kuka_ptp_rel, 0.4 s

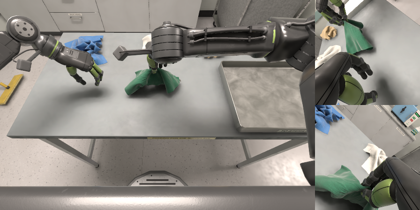R joints 92 21 -94 111 48 -81 86, 483 15 938, 10 2 -100, 98 16 10, 0, tips 14 39 123, 21 49 125, 4 50 124, -12 53 120, -27 48 109. L joints 61 58 -58 92 107 -77 -58, 467 252 888, 0 -1 -100, -9 100 -1, 33, tips 15 -23 124, 24 -71 125, 6 -71 125, -10 -40 66, -22 -40 59. Torso joints 372. Base. Head 0 58. Camera 92 2 1326, 53 0 -85, 0 -100 0

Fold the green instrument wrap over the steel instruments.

R: PTP_REL {A1 0.68, A2 0.07, A3 0.84, A4 -0.13, A5 1.33, A6 -0.35, A7 -0.83}
L: GRIP(32.9)
